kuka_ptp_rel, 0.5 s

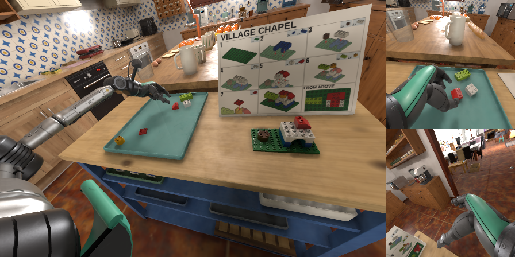R joints 43 109 32 119 -90 82 -65, 467 -318 424, 72 43 -54, 50 -86 -1, 96, tips 15 -12 123, 21 106 124, 4 106 125, -13 107 122, -28 104 102. L joints 145 99 -122 90 -87 43 -137, 583 548 66, 41 -48 -77, -77 -64 0, 28, tips 15 -17 124, 15 -76 125, 6 -44 74, -10 -40 66, -21 -39 59. Torso joints 109. Base. Head 38 25. Camera 213 57 345, 54 56 -63, 58 -79 -19

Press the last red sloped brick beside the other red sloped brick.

R: PTP_REL {A1 -0.07, A2 0.05, A3 -0.01, A4 -0.02, A5 0.00, A6 -0.06, A7 0.01}
L: PTP_REL {A1 -1.05, A2 -1.09, A3 -1.13, A4 -0.23, A5 0.22, A6 -2.14, A7 0.85}
L: GRIP(28.2)
